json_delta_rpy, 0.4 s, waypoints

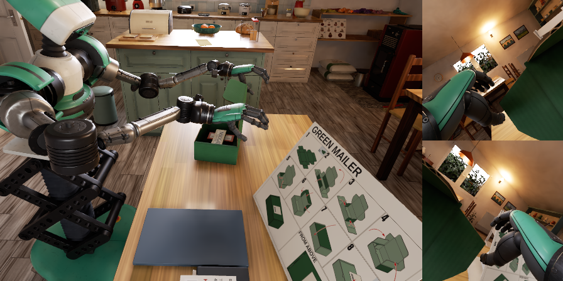R 710 -155 1000, 71 -5 -70, 70 -6 71, 66, tips 15 6 125, 21 87 126, 4 87 125, -12 87 122, -28 89 109. L 786 240 998, 67 -22 -71, -68 18 -71, 65, tips 15 -6 124, 21 -87 126, 4 -87 125, -12 -87 122, -27 -88 110. Base. Camera 570 -871 1400, 1 85 -52, 100 0 3

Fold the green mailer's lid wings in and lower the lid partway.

{"right": {"position": {"x": -1.1, "y": 1.1, "z": 1.0}, "rotation": {"roll": 0.0, "pitch": 0.0, "yaw": -0.1}, "thumb": {"thumb_x": 0.1, "thumb_y": 0.0, "thumb_z": 0.0}, "index": {"index_x": 0.0, "index_y": 0.1, "index_z": 0.0}, "ring": {"ring_x": 0.0, "ring_y": 0.2, "ring_z": 0.0}, "little": {"little_x": 0.7, "little_y": -0.8, "little_z": 0.2}}, "left": {"position": {"x": -1.1, "y": 0.4, "z": 1.0}, "rotation": {"roll": 0.0, "pitch": -0.2, "yaw": 0.1}, "thumb": {"thumb_x": 0.3, "thumb_y": -0.7, "thumb_z": -0.2}, "index": {"index_x": 0.0, "index_y": 0.2, "index_z": 0.0}, "ring": {"ring_x": -0.5, "ring_y": 0.1, "ring_z": 0.0}, "little": {"little_x": -0.4, "little_y": -1.9, "little_z": -0.1}}, "base": {"forward": 0.1, "left": 0.0, "turn_left": 0.0}}
